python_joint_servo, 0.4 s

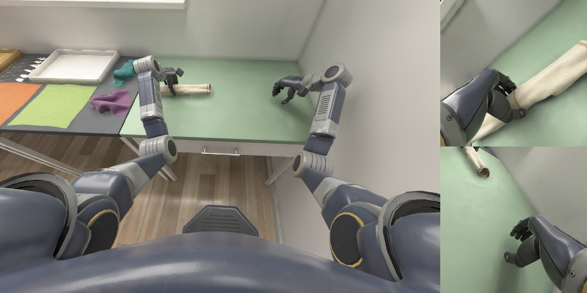R joints 18 49 -2 64 38 -83 -49, 652 -247 849, 14 11 -98, 78 61 17, 39, tips 15 20 124, 21 74 125, 4 74 125, -12 75 122, -28 77 110. L joints 1 53 15 55 -1 -64 -16, 724 267 830, 13 0 -99, -99 1 -13, 40, tips 18 -10 125, 21 -65 126, 4 -65 127, -13 -64 122, -28 -58 109. Torso joints 490. Base. Head 3 60. Camera 101 3 1334, 49 3 -87, 5 -100 0
right.servo_j([0.308, 0.859, -0.029, 1.115, 0.665, -1.441, -0.851])
right.gripper.move(0.039)
right.move_thumb(0.015, 0.020, 0.124)
right.move_index(0.021, 0.074, 0.125)
right.move_middle(0.004, 0.074, 0.125)
right.move_ring(-0.012, 0.075, 0.122)
right.move_little(-0.028, 0.077, 0.110)
left.servo_j([0.024, 0.930, 0.265, 0.963, -0.017, -1.110, -0.273])
left.gripper.move(0.040)
left.move_thumb(0.018, -0.010, 0.125)
left.move_index(0.021, -0.065, 0.126)
left.move_middle(0.004, -0.065, 0.127)
left.move_ring(-0.013, -0.064, 0.122)
left.move_little(-0.028, -0.058, 0.109)
torso.move(0.490)
base.move(0.000, 0.000, 0.000)
head.move(0.050, 1.052)

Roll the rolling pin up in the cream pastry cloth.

right.move_index(0.021, 0.073, 0.125)
right.move_middle(0.004, 0.073, 0.125)
left.servo_j([0.025, 0.929, 0.266, 0.962, -0.014, -1.107, -0.275])
left.gripper.move(0.026)
left.move_thumb(0.017, -0.036, 0.120)
left.move_index(0.021, -0.055, 0.123)
left.move_middle(0.004, -0.061, 0.124)
left.move_ring(-0.012, -0.065, 0.121)
left.move_little(-0.028, -0.063, 0.110)
